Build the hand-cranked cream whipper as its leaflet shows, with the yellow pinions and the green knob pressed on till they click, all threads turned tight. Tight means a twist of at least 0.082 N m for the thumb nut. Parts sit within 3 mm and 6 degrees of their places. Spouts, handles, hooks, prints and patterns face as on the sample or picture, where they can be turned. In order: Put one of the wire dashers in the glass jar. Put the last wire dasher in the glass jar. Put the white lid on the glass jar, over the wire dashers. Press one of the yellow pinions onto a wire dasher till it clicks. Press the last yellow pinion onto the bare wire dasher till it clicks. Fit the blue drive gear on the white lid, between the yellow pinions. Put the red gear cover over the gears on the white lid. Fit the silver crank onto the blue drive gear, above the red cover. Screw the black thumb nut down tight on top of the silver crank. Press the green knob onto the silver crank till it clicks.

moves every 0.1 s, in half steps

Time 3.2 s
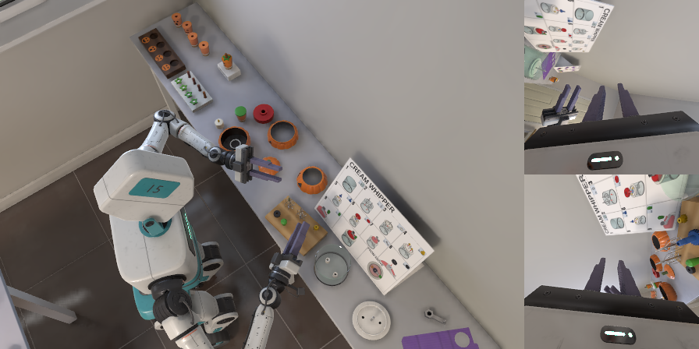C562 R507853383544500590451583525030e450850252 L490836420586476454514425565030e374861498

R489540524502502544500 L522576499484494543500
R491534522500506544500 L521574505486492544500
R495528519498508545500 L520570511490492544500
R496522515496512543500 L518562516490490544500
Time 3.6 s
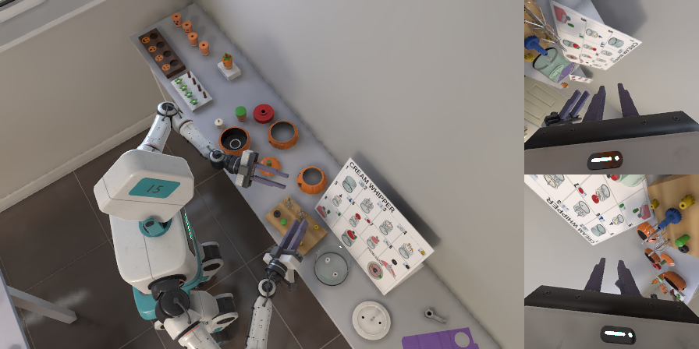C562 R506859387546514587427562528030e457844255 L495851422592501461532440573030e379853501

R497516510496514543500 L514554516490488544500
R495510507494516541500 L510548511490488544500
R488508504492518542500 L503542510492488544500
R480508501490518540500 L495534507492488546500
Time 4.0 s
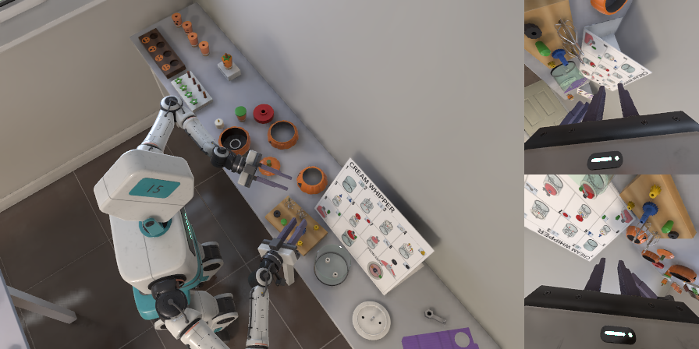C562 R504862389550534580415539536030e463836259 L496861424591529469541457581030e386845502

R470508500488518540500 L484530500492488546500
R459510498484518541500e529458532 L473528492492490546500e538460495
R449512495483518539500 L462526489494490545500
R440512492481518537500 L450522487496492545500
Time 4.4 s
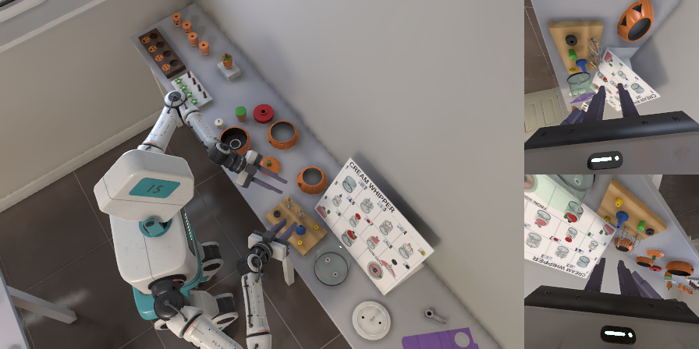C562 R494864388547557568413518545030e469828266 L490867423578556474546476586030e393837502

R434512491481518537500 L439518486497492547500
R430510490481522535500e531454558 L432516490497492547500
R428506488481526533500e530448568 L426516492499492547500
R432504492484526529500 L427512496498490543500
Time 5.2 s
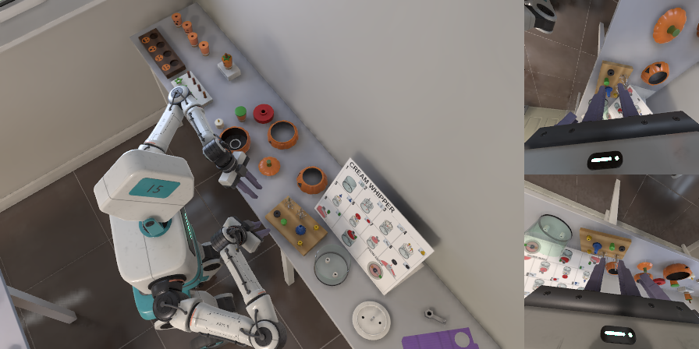C562 R472866385539582543426500567030e479814288 L466871422546587480541499591030e400828500

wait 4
L502500500
hold
hold
hold
B500500496
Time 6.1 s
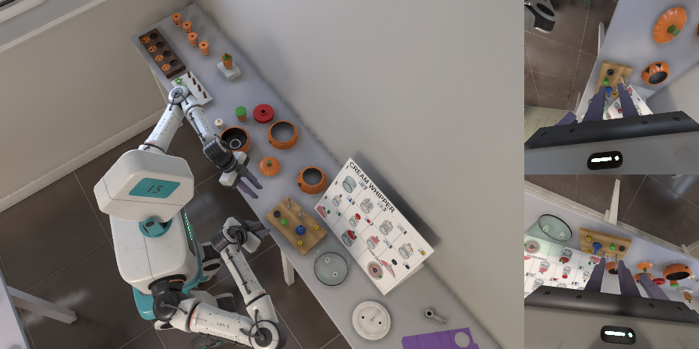C562 R472866385538582543426500567030e479814288 L467871421546587480541499591030e400828500

B500500486
B500500472
R500500498 L502500498 B500500458
B500500447
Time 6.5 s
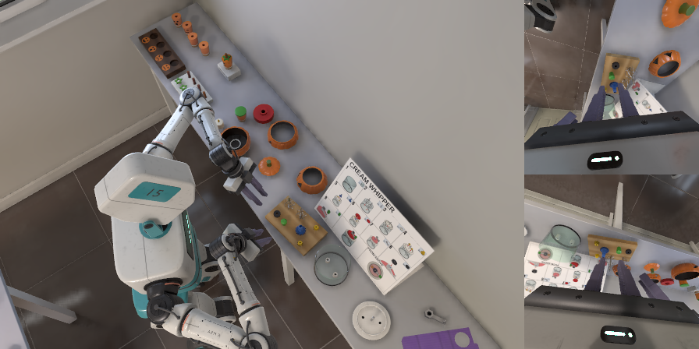C562 R474866377542582540431500573030e472814280 L471871414544586476548500588030e411828497

R500500498 B500500438
L500500498 B500500432
B500500428
B500500427
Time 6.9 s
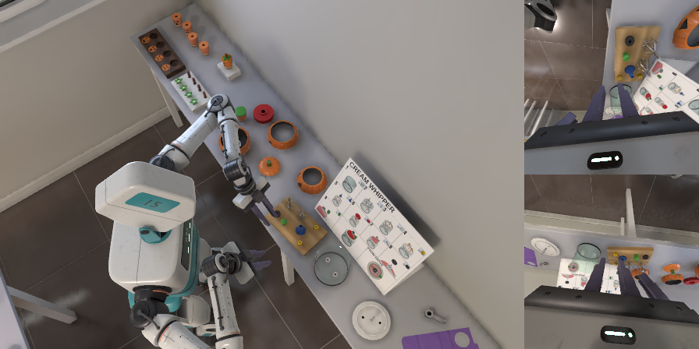C562 R473866354550582529450500587030e453814263 L480871391537587467567500574030e437828487

B500500429
B500500434
B500500441
B500500451
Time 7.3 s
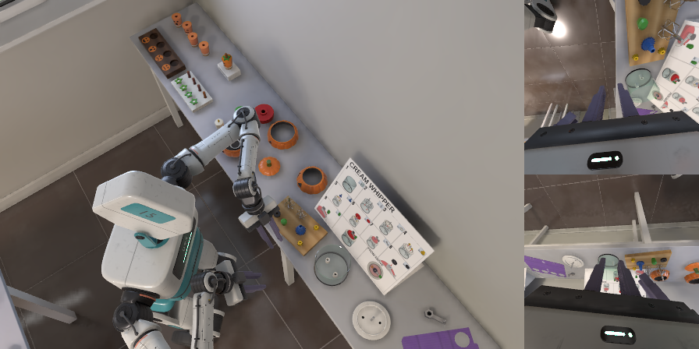C562 R469866336554582519468500595030e430814249 L482871370530587460580499560030e460828473

L500500502 B500500463
B500500476
B501500489
R502500502 L500500502 B508500498
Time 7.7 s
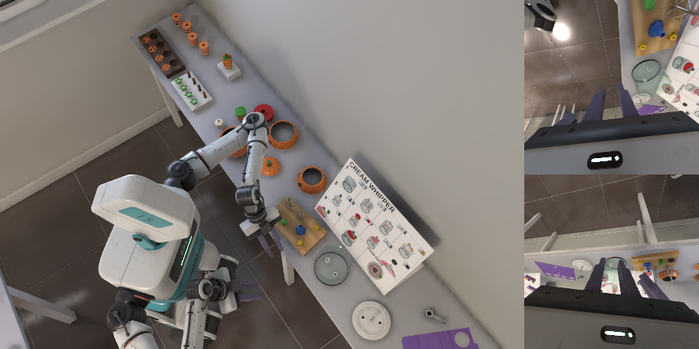C562 R467866330556582515474500597030e420814245 L483871364528587458584499555030e469828466

R502500502 B522500501
L504502499500500502500 B538500501
B547500500
B547500500
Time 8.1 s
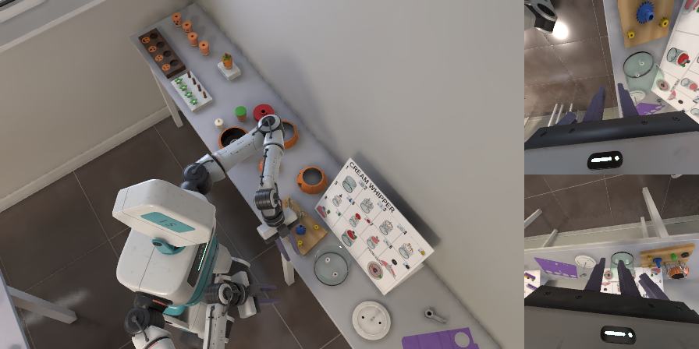C562 R484866326555582515474500597030e435814242 L499872360527587459584500555030e482828462

B539500500
B525500500
B510500502
B502500510
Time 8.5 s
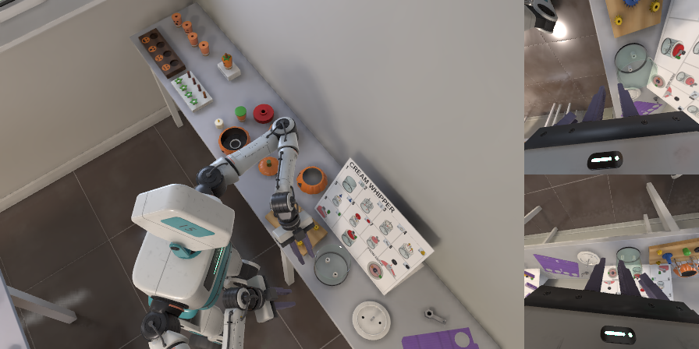C562 R494866324555582516473500596030e447814239 L508871358527587459583500555030e494828459

B502500524
R500500502 L500500502 B505500539
L503502504 B509501551
B512501560
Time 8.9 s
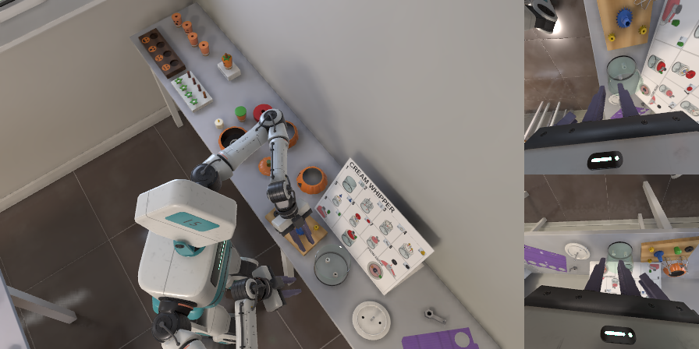C562 R500866336553582523461500592030e462814244 L510871371533587463575500566030e484828468

R500500502 B513501567
B513500571
B513500571
B512501568
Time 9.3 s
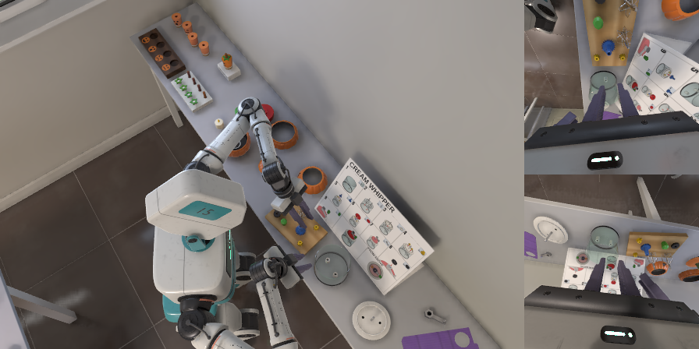C562 R508866356547582533442500582030e490814258 L511871393540587470560500580030e465828482

B511501561
B509501552
B507500540
B505500525
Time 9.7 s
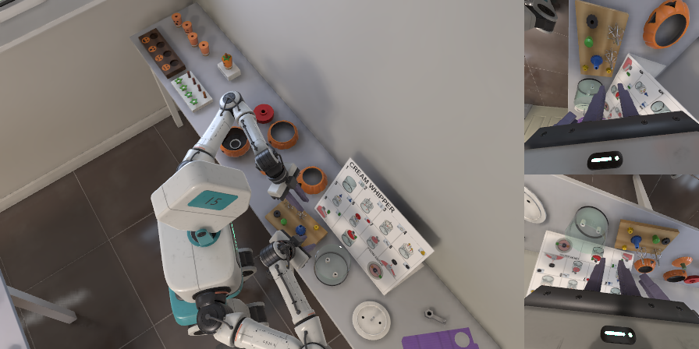C562 R511866371541582540431500572030e510814273 L508871408544587476547500588030e448828490

L500500498 B502500510
R502500498 L502500498
hold
hold
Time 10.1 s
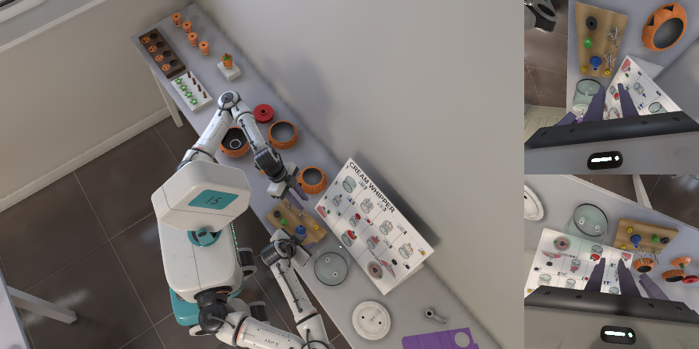C562 R511866372541582540430500572030e512814275 L508871408544587477547500588030e447828491

R500500500 L500500500
hold
hold
R495504519500496500500 L509486507500494500500
R488510544500492500500 L522468513500488500500
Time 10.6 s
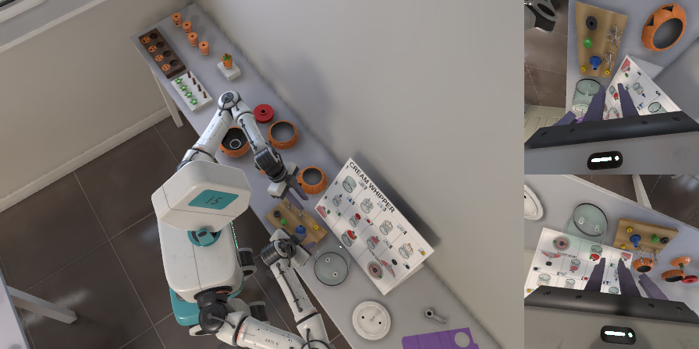C562 R511866372541582540430500572030e512814276 L508871409544587477546500589030e447827490

R480518570500486500500 L535450521500482498500
R474522589500482500500 L544434528497476496500
R472524597498480502500 L551424531497472496500
R472524599498480502500e511506593 L553424531499470496500
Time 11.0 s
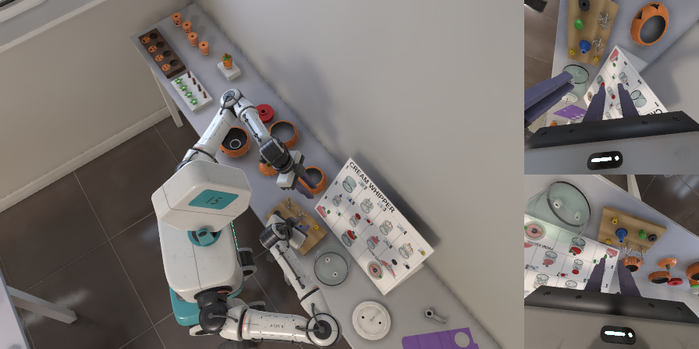C562 R506871391535583544421500562030e517816294 L518857415549586485529500596030e451822488

R472524599500480500500e507510588 L553424531499470494500
R472522599502480500500e500512585 L551424531499472494500
R472522597500480500500 L549424531501472494500
R475522591500480500500 L547430530501474494500
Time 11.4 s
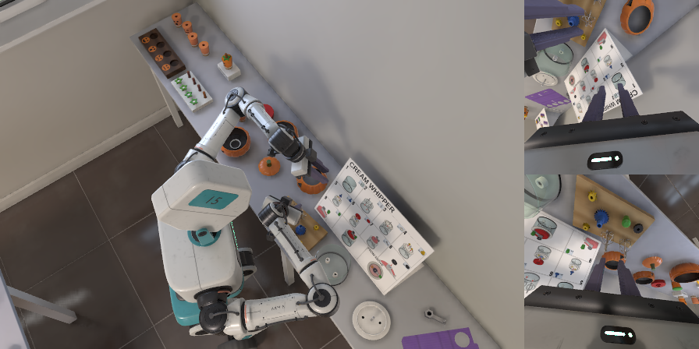C562 R500876413528583548413500549030e517818314 L529840421554584496508500600030e457813483

R480518572500484502500 L538446523501480494500
R487510548502490502500 L524466515499486496500
R493504523502494500500 L511484506
L502494502502498498500
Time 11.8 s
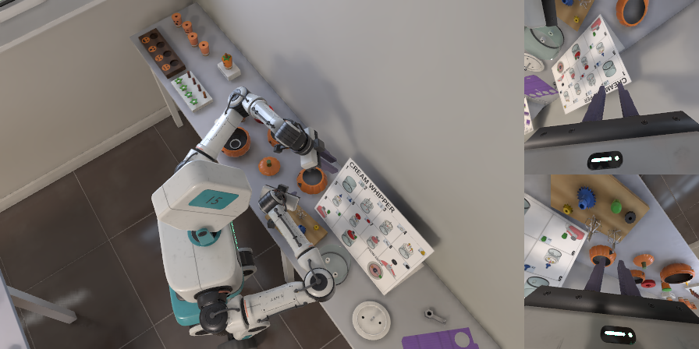C562 R496879424523583550409500542030e515821323 L535831425556583502496500600030e459809480

hold
hold
hold
hold
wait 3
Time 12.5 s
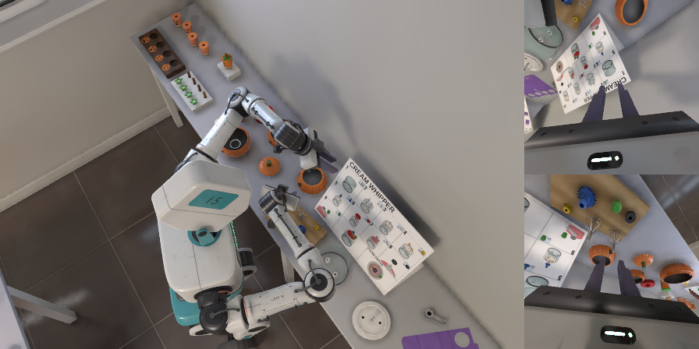C562 R496879424523583551409500541030e516821323 L535831425557582503496499600030e459809480

R500516500
R500534500
R500542500
R500540502e499516506
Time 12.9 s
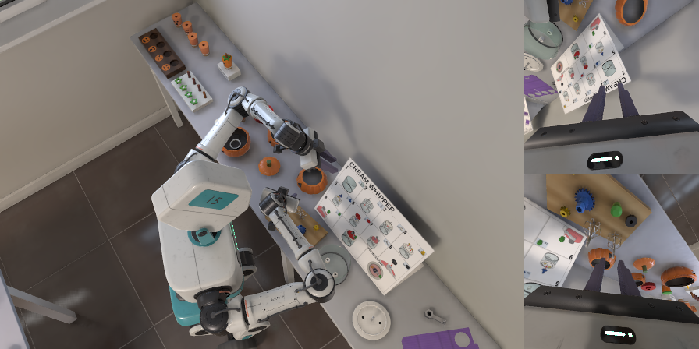C562 R497884424523583551409500541030e516824323 L535831425557582503496499600030e459809480

R500538500 Le494494503
R500532500
R500518500
hold
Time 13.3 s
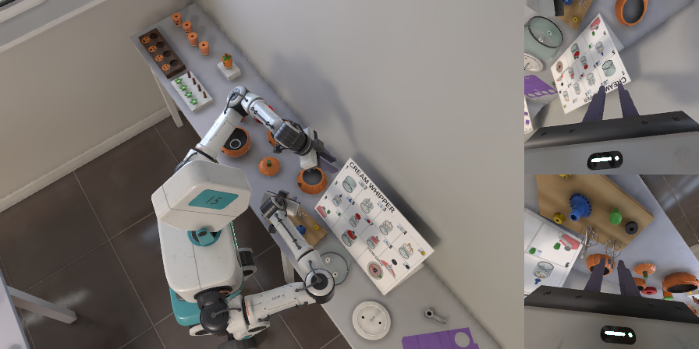C562 R496891424523583551409500541030e516827324 L535831425557582503496499600030e459808480

hold
R500500500500500500470
hold
hold
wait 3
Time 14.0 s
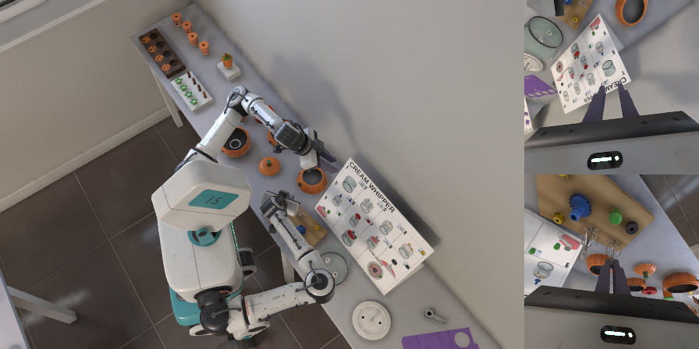C562 R497891424523583551409500541006e516827324 L535831425557582503496499600030e459808480

hold
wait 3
R500478500
R500458498
R499446492500502500500
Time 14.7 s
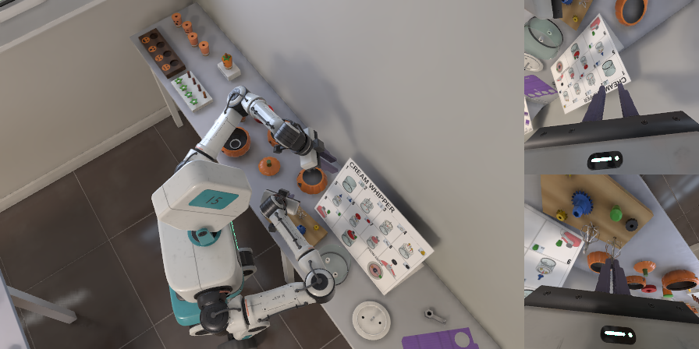C562 R497887424523583551409500541006e516824323 L535831425557582503496499600030e459808480

R497444482500506500500
R495450452500514500500
R497458424500520500500
R511462409500524500500e505466439
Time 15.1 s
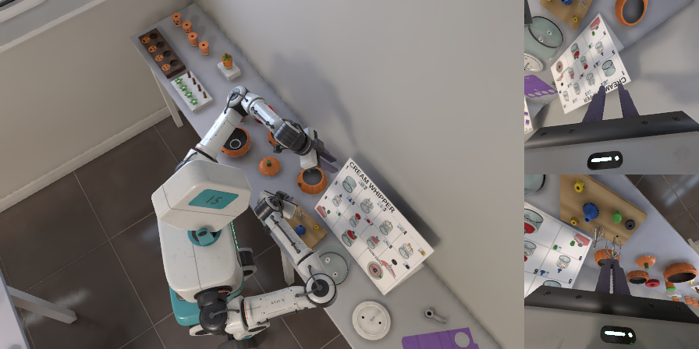C562 R496876414528583549413500550006e517818317 L535831425557582502496500600030e459808480

R529466407498524500500
R546466413498522500500
R557468419498522500500
R563470420498522500500
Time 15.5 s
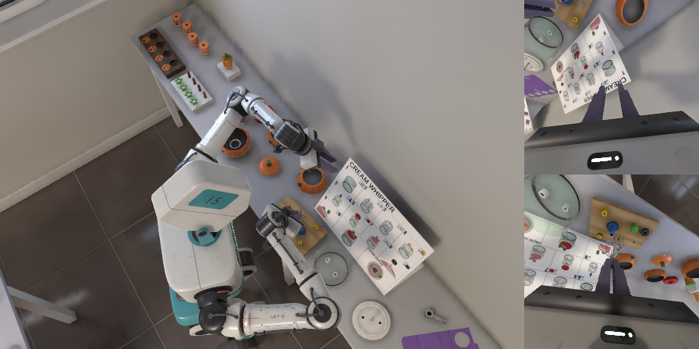C562 R505868395535583543423500564006e517814300 L535831425557582502496500600030e459808480

R565472420500522500500
R565476418500522500500e483494411
R565482416500522500500e478496414
R563486416500522500500e474504419
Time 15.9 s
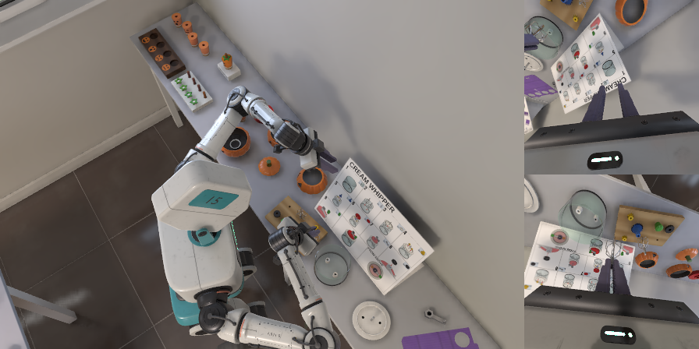C562 R519863377542583537434499575006e513813280 L535831425557582502496500600030e459808480

R565490418500522500500e473512423
R565500420498520500500e472514431
R560508425498520500500e471512440
R546512441500516498500e476512457
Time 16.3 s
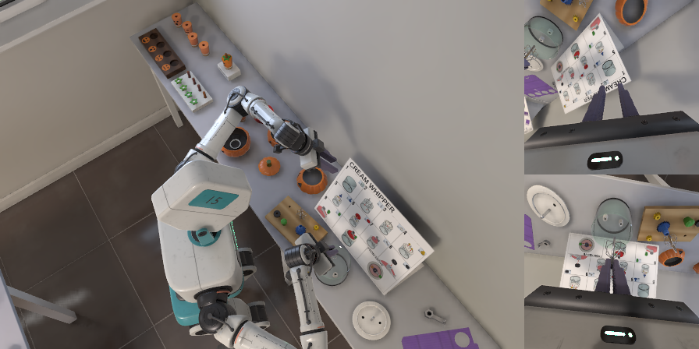C562 R533862359546583530447499585006e507816265 L535831425557582502496500600030e459808480

R531512461500512498500e486514474
R514508482
hold
R500500500
hold
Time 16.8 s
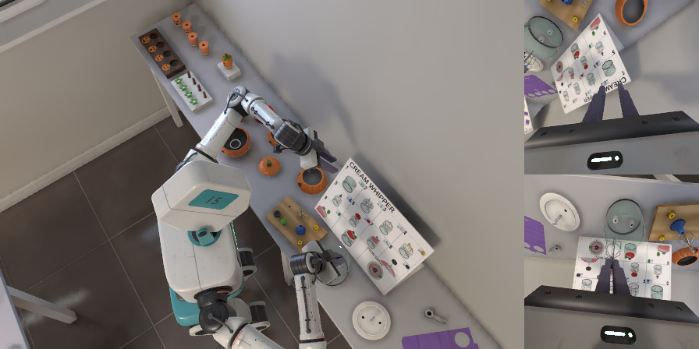C562 R537864354549583528451499587006e505818261 L535831425557582503496499600030e459808480

R500504500
R502522500
R502544500
R502568500
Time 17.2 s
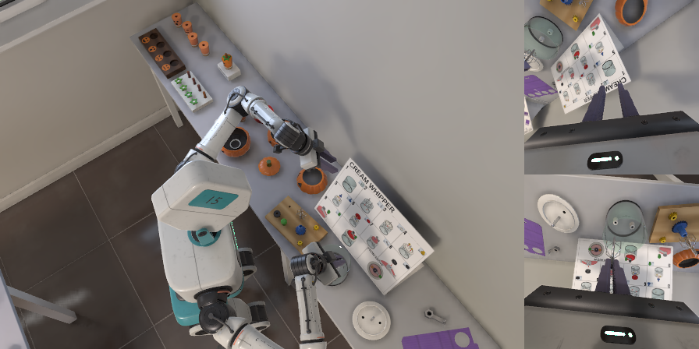C562 R537869354549583528451499587006e505820260 L535831425557582503496499600030e459808480

R500578500
R498570500
R498552500
R500538498e500514502
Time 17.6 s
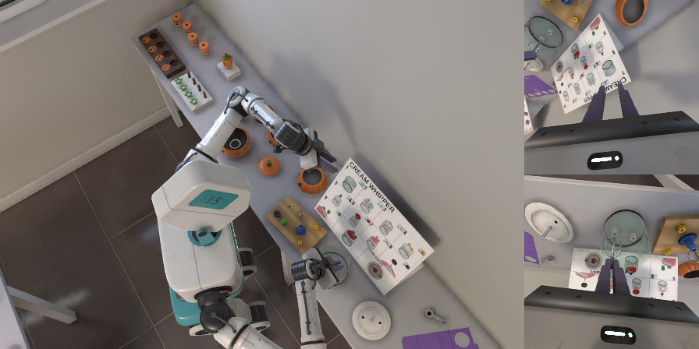C562 R537884354549583528451499587006e506828260 L535831425557582503496499600030e459808480

R500530498e500508500
R500524500e500510500
R500522500e500510500
R500514500
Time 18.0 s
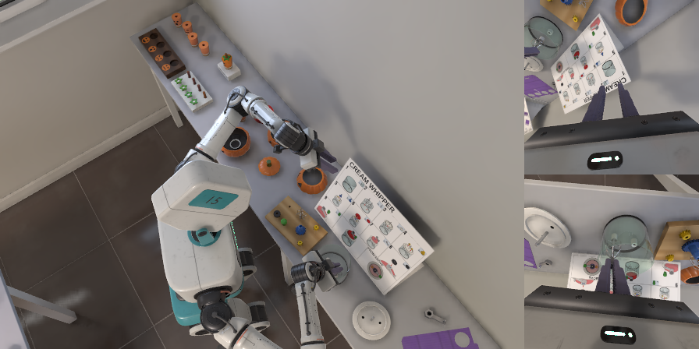C562 R537890354549583528451499587006e506830260 L535831425557582503496499600030e459808480

hold
hold
hold
R500500500500500500516
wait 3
